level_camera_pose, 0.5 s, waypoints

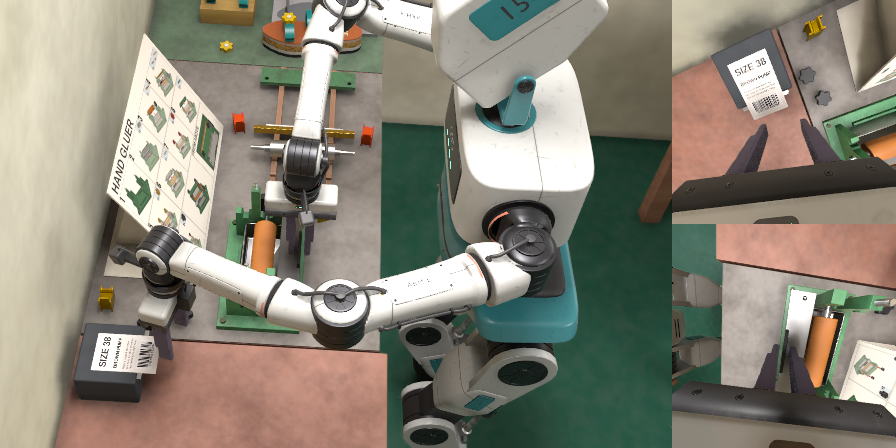R 11 1509 1108, 0 100 0, -100 0 4, 18. L -207 1501 897, 0 100 0, 27 0 96, 61. Base. Camera 1616, 4 79 61, 100 -5 0
R503877527500600500400500504018 L448875474500600500527500596061 B500500500

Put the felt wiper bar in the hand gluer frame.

R503870531500600501400500498028
